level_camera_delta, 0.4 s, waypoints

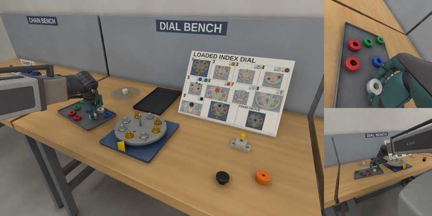R -335 471 777, 0 100 0, -29 0 96, 29, tips 15 26 121, 23 70 122, 6 70 122, -8 31 74, -17 31 66. Base. Camera 494, -1 50 87, 100 3 0

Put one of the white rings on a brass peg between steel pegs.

R500467500500500500485t500505499i500496500m500497500r500498494l501499494 B500500500
